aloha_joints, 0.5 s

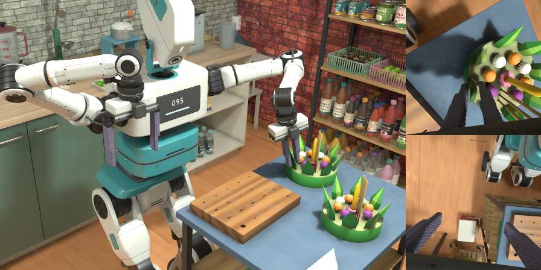R joints -12 124 49 116 -44 100 -131, 303 -277 1107, 0 0 -100, 0 100 0, 128. L joints 114 59 -109 120 -90 95 -141, 407 311 914, 9 24 -97, 33 91 25, 22. Torso joints 293. Base. Camera 1262 -897 1752, -66 60 -46, 66 75 3
[1.985, 1.027, -1.894, 2.102, -1.569, 1.659, -2.459, 0.17, -0.207, 2.167, 0.849, 2.028, -0.776, 1.752, -2.284, 1.00, 0.293, 0.000, 0.000, 0.000]

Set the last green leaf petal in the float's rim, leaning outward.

[2.035, 1.015, -1.868, 2.089, -1.502, 1.694, -2.464, 0.17, -0.207, 2.167, 0.848, 2.029, -0.777, 1.751, -2.284, 1.00, 0.293, 0.000, 0.000, 0.000]
